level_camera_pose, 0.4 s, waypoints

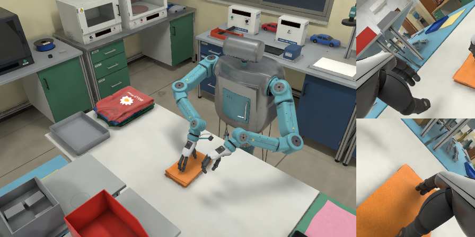R 9 1165 1137, 0 100 0, -64 0 -77, 96, tips 15 -12 123, 21 105 124, 4 106 125. L 105 1061 995, -30 94 -17, 82 34 46, 41, tips 15 -19 124, 21 -74 125, 4 -75 125. Base. Camera 1204, -3 60 80, 100 4 0
R502791534500600500436500423096t500500500i500500500m500500500 L526765499470594483582534546041t500500500i500500500m500500500 B500500500

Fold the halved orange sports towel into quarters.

R502792534 L526765499470594483582534546040i500499500
